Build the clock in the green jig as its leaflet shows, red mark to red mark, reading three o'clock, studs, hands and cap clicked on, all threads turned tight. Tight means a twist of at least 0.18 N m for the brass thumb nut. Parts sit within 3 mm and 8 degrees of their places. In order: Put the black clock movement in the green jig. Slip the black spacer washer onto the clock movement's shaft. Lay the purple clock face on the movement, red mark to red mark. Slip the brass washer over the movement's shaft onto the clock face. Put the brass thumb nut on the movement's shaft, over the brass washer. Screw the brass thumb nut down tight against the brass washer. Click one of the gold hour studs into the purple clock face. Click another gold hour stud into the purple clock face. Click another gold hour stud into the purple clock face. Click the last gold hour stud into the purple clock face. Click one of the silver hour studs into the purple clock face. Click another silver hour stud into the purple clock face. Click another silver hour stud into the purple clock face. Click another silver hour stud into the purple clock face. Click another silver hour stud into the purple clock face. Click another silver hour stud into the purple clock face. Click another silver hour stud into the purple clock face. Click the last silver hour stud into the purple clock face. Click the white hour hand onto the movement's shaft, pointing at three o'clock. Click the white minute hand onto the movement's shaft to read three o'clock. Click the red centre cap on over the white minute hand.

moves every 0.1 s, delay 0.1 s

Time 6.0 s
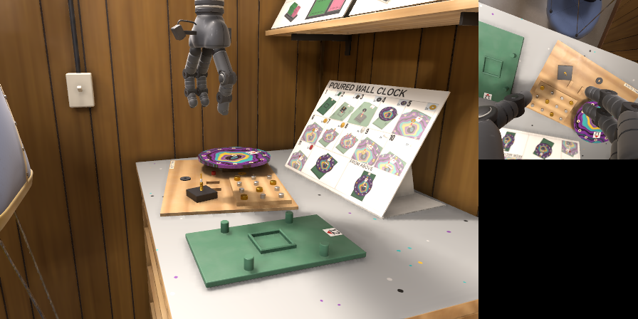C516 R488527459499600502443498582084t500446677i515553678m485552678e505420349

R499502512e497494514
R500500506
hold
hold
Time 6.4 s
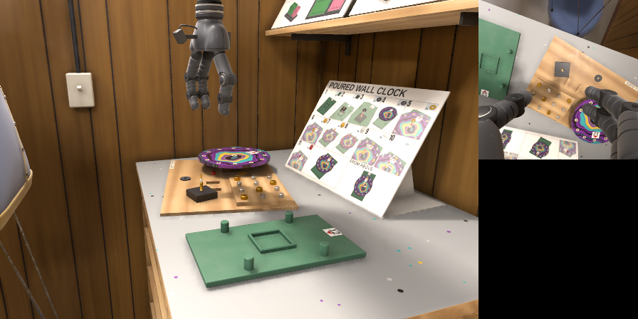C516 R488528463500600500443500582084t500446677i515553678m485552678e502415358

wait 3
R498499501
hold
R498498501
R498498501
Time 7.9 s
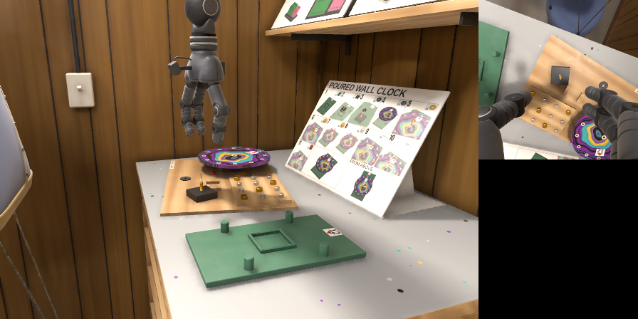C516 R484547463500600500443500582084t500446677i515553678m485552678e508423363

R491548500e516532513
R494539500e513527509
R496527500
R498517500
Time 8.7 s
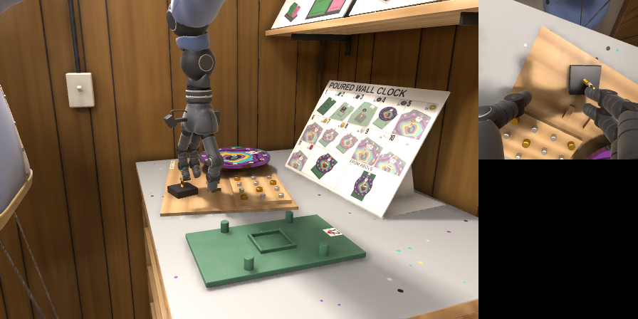C516 R481572463500600500444500583084t500446677i515553678m485552678e517440371

hold
R493499508
R486499514
R480501514500498500500
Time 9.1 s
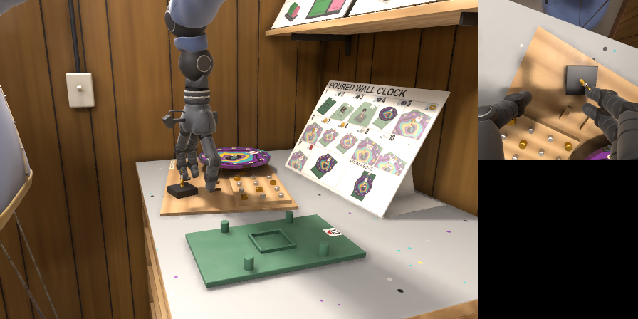C516 R479572465500600500444500583084t500446677i515553678m485552678e517441373

R477502510500497500500e498500518
R479502505
R484501503500499500500
R490500503500499500500
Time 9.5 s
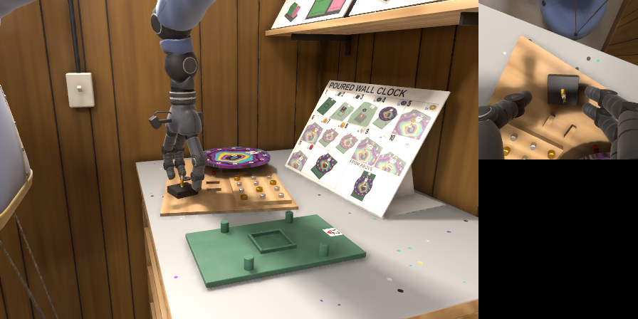C516 R471573469500600500442500581084t500446677i515553678m485552678e516440381

R494500502
R496500501
hold
hold
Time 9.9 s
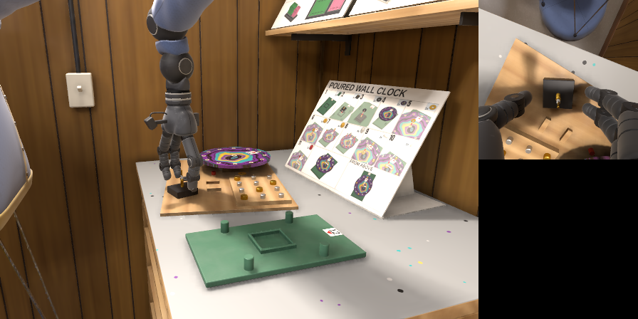C516 R469573469500600500441500581084t500446677i515553678m485552678e516441383

hold
R499505501500499500500t500505500i500495500m500495500
R500511501500498500500
R500511501t500505500i500495500m500495500
R499508501t500505500i500495500m500495500
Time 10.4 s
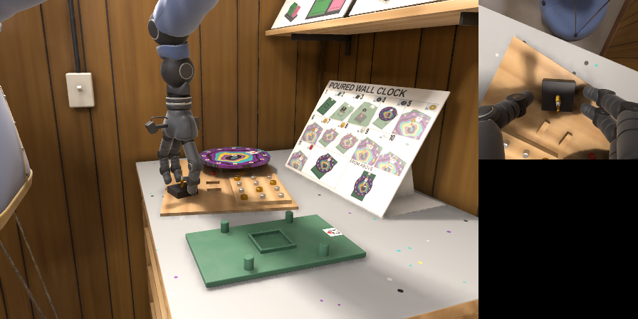C516 R469577469500600500440500580076t500450677i515549678m485548678e516443384

R499504500t500505500i500495500m500495500
Rt500505500i500495500m500495500
Rt500505500i500495500m500495500
R499499501t500505500i500495500m500495500
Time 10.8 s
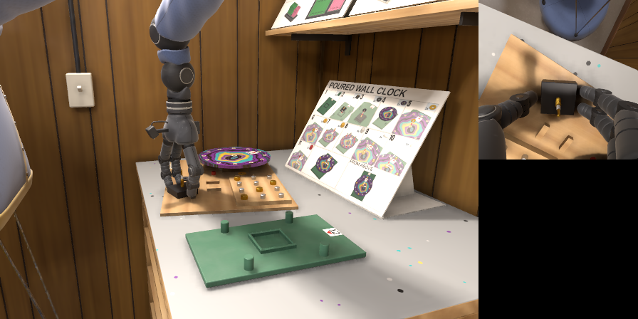C516 R469578469500600500440500580065t500455677i515544678m485543678e517445385

Rt500505500i500495500m500495500
Rt500506500i500495500m500495500
Rt500506500i500495500m500495500
R499498500t500506500i500495500m500495500
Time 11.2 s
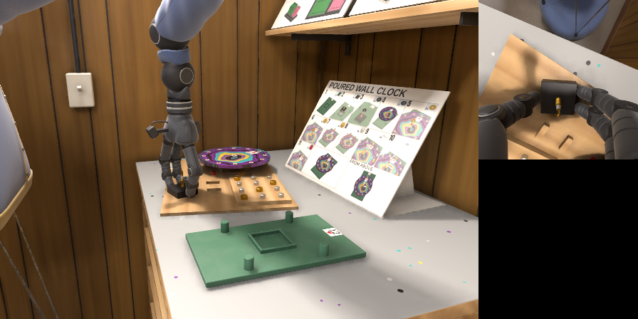C516 R469578469500600500440500580054t500461677i515538678m485538678e517445385

R499493500t500503499i500498499m500498499
R499487500t500509498i500494499m500494499
R503483495t500514496i500490498m500489498e496486487
R509481487500502500500t500516496i500488498m500488498e497486476
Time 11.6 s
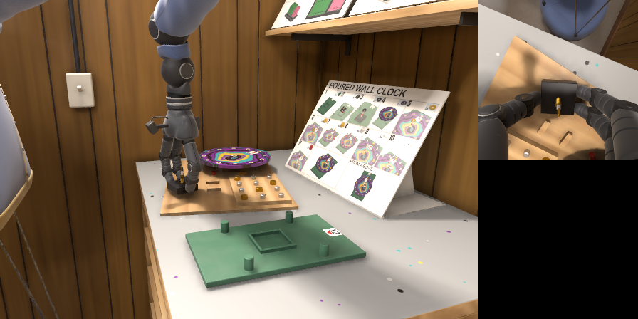C516 R469575469500600500440500580052t500463677i515537678m485537678e517443384

R520481474500504500500t500516496i500487497m500487497e500491458
R530484462500505500500e500494443
R536488454500506500500e499499435
R538491451499507500500e497501433
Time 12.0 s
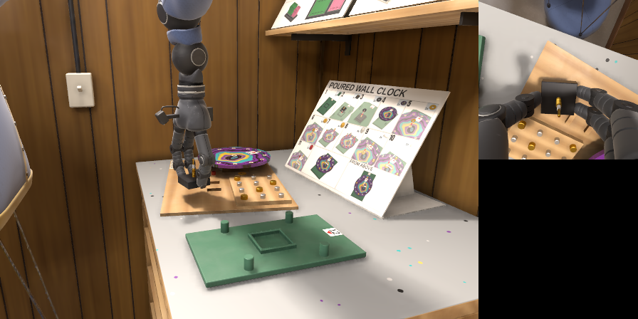C516 R480568455500600501445499583050t500463677i515537678m485536678e516437366

R539494450499508500500e495505434
R539496450499508499500e492507436
R540498450499507499500e490508439
R539501450499507500500e488510442
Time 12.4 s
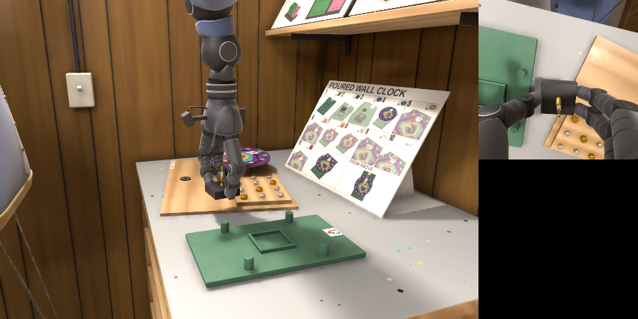C516 R497566433500600501455499589050t500463677i515537678m485536678e513439336

R538503452499507500500e488512447
R536505455499507499500e488514454
R529507463499505499500e490513464
R522509472499504499500e493512475
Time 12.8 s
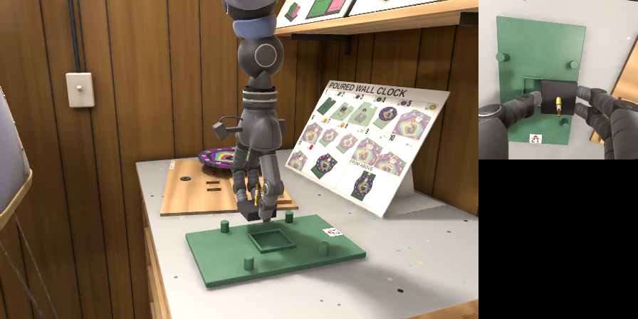C516 R514568412499600501464499593050t500463677i515537678m485536678e507444312

R514509483
R507509491499502499500
R502507497
R499504500
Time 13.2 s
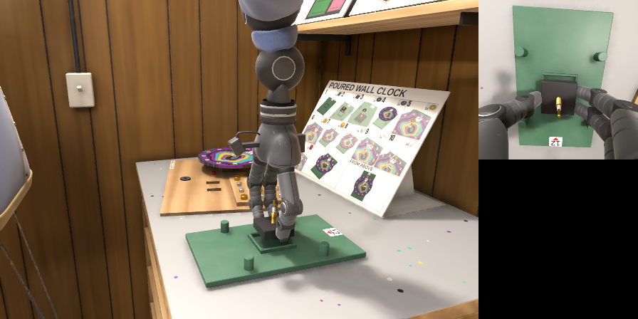C516 R520573405499600500468499595050t500463677i515537678m485536678e505448305

R498501501
hold
R499499501
hold
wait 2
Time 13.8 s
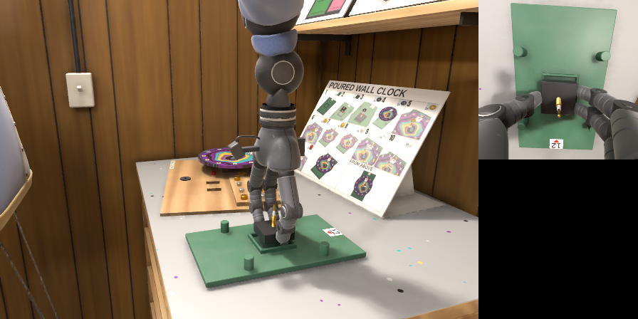C516 R520574405500600500468500595050t500463677i515537678m485536678e506449305

R497501501500498499500
R496504501500497499500
R497505501
R498503501
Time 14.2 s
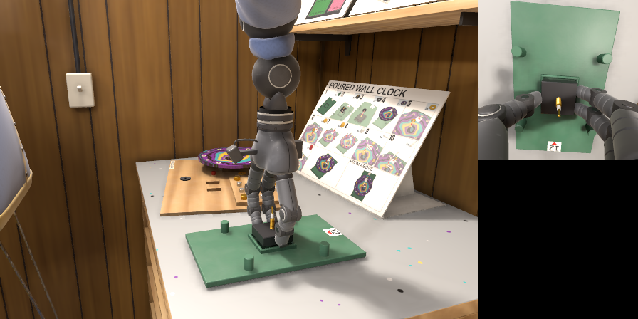C516 R519576405500600500465500594050t500463677i515537678m485536678e506450305

R499502500
R499502500
hold
hold
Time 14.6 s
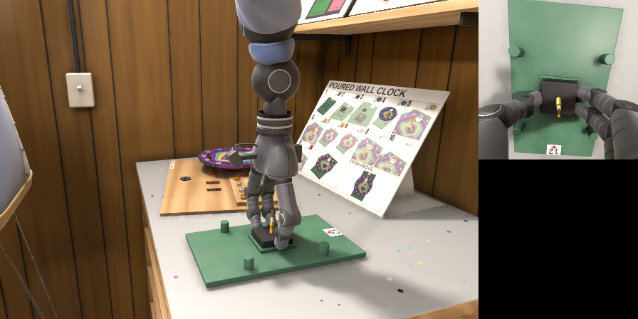C516 R519577405500600500465500594050t500463677i515536678m485536678e507451305

Rt500512497i500491498m500491498
Rt500504499i500497499m500497499
Rt500499500i500501500m500501500
Rt500498500i500502500m500502500
Rt500497500i500503500m500503500
Rt500496500i500504500m500504500
Rt500488500i500513500m500512500
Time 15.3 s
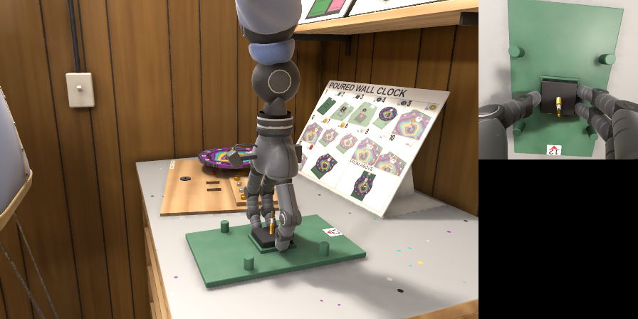C516 R519577405500600500465500594057t500460677i515540678m485539678e507451305

Rt500481500i500519500m500519500
Rt500476500i500524500m500524500
Rt500477500i500526500m500526500
Rt500475500i500527500m500526500
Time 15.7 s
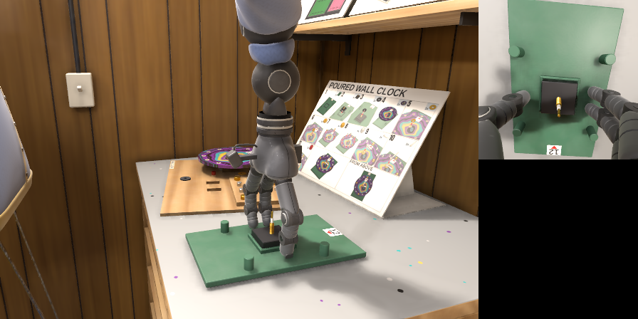C516 R519577405500600500465500594100t500438677i515561678m485561678e507451305

Rt500476500i500519501m500525499
Rt500483500i500511500m500517499
Rt500493501i500508500
Rt500494499i500506499
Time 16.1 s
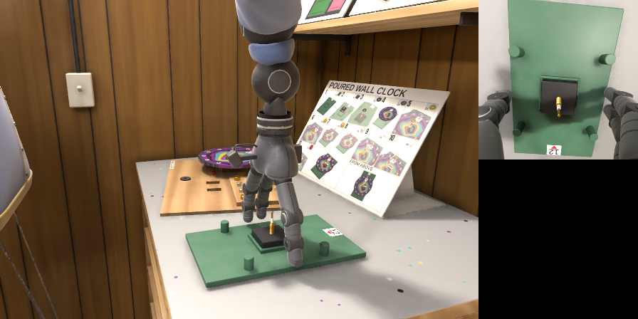C516 R519577405500600500465500594152t500411677i515585679m485590678e507451305

Rt500497499
hold
hold
hold
hold
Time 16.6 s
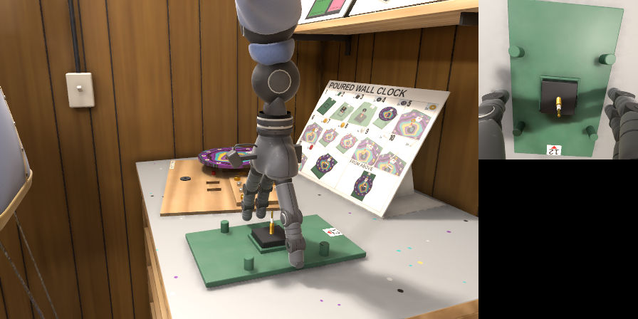C516 R519577405500600500465500594152t500408677i515591678m485591678e507451305

R499498501
R499493501
R499486501
R498478501e494489496
R498473501e492486496
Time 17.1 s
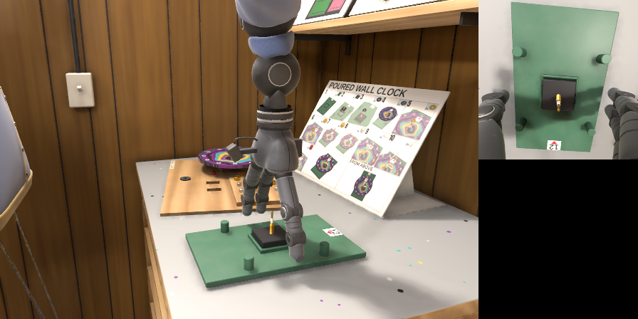C516 R519573405500600500465500594152t500408677i515591678m485591678e506450305

R499474501e493488496
R499479500
R499488500
hold
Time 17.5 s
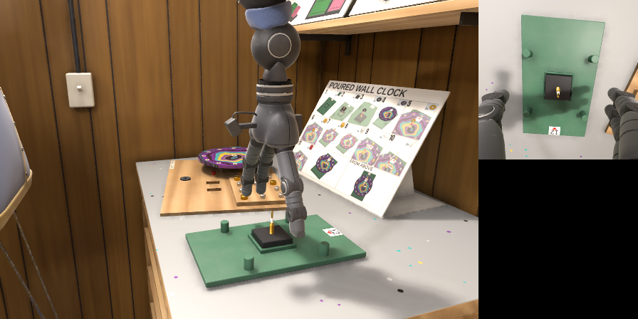C516 R519564405501600500465500594152t500408677i515591678m485591678e503444303

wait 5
R499498501
hold
hold
hold
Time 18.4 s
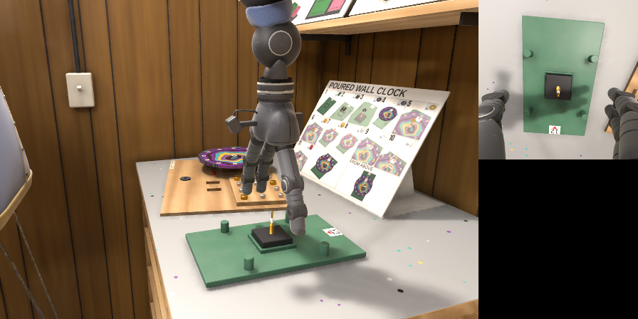C516 R519563405500600500465500594152t500408677i515591678m485591678e503443303

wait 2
R494496508t500504500i500495500m500495500
R488493518t500512500i500487500m500487500
R481493532t500512500i500488500m500488500e509492527
R475495543500501500500t500510500i500489500m500488500e513491539
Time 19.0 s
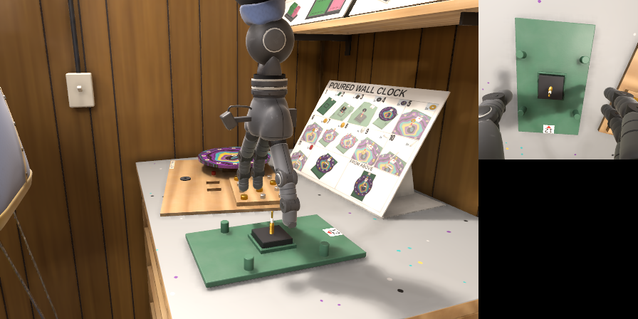C516 R516562410501600500465500594142t500416677i515581678m485581678e504442307

R470497550t500507500i500489500m500488500e516494547
R468499554t500506500i500489500m500488500e516495553
R467502556501501501500t500506500i500489500m500488500e514496556
R467503556t500507500i500489500m500488500e512499558
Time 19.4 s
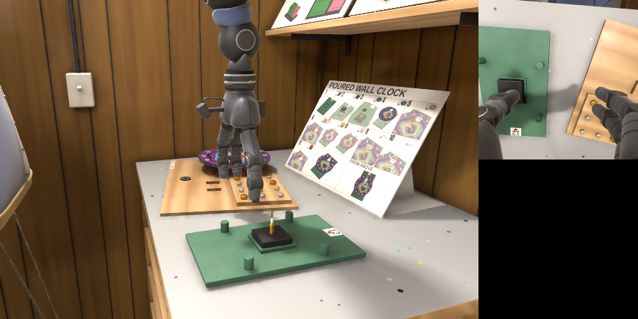C516 R503562433501600499466501594119t500426677i515568678m485567678e510437329

R467503556t500508500i500488500m500488500e510502559
R467505555501501500500t500508500i500488500m500488500e508504560
R467507555t500509500i500488500m500488499e506506561
R467508555t500509500i500488496m500488494e503507562
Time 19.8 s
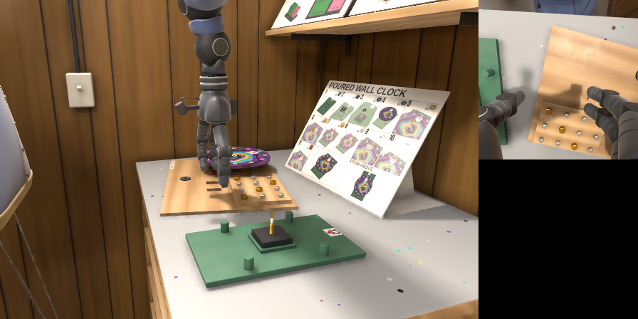C516 R489564457501600499468501595095t500435677i515554678m485553678e515436358

R468509555501501501500t500509499i500488490m500488488e500510562
R468511554t500509500i500487484m500487484e497511560
R470514552t500509500i500489486m500489488
R472516547t500512493i500496492m500497493
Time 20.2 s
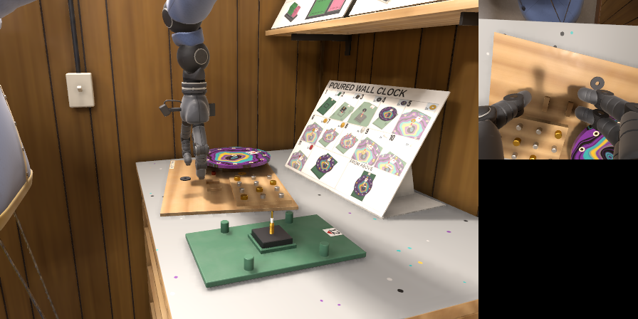C516 R475569481500600499469501595067t500446677i515537665m485535664e514439387

R478517537501501500500t500512489i500497497m500497498
R484517527t500511485i500497499
R491515516t500511489i500499499m500499500e498511519
R495512507t500504499i500497499m500498499e499508510
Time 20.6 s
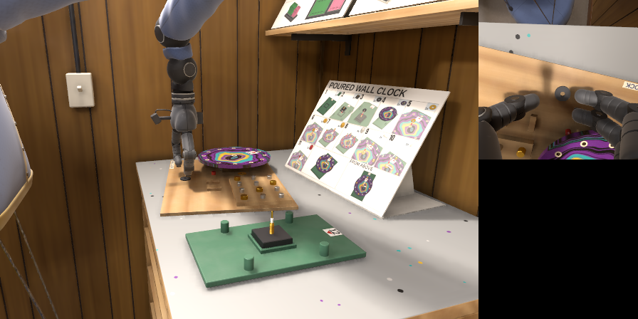C516 R467577496500600500470500595047t500462664i515532660m485531660e512446407

R497508502t500497503i500499500m500499500e501508504
R498506501t500500497e502507501
Rt500503495e502504499
Rt500505495
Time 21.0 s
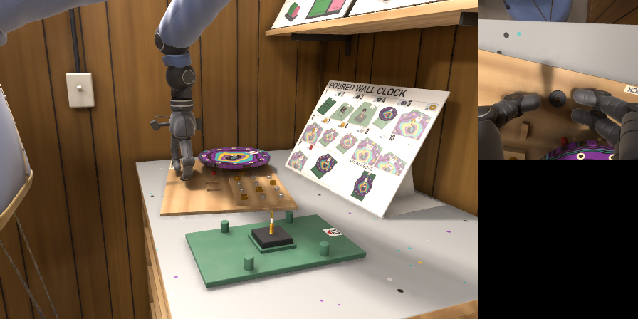C516 R466581497500600500470500595044t500464661i515531660m485530660e512448411

Rt500502499i500497499m500497499
R499499500t500502499i500499500m500500501
Rt500501500m500501500
Ri500501501
Rm500501500
Ri500501500
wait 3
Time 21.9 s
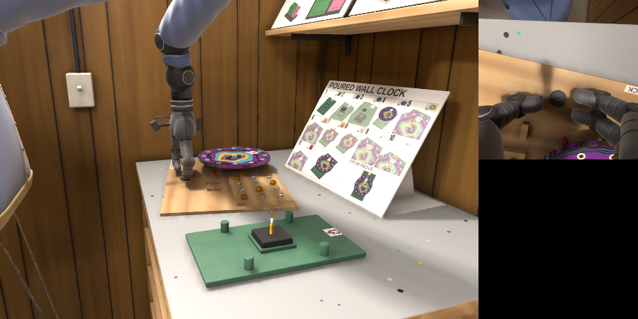C516 R466581497500600500470500595040t500468659i515531660m485531660e512449410

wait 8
R500501501
R500503501
R500504500
R499504500
R499504501
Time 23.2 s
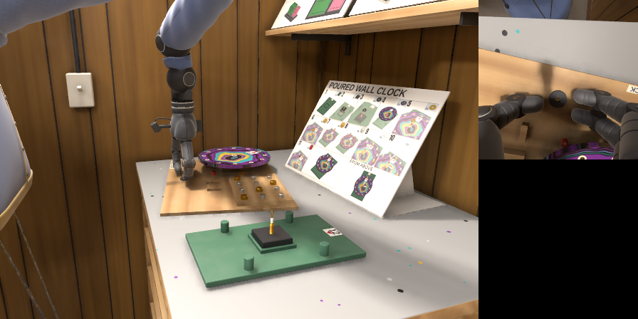C516 R466582497500600500470500595040t500468659i515531660m485531660e512450410

R499503501
R499502500
R499502500
R499502501
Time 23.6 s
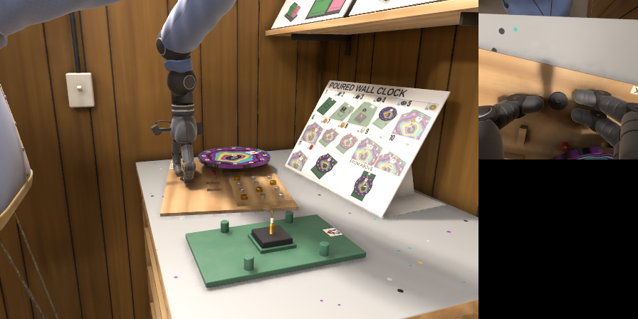C516 R466584497500600500470500595040t500468659i515531660m485531660e513451411

R499499501
hold
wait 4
Rt500505500i500495500m500495500
hold
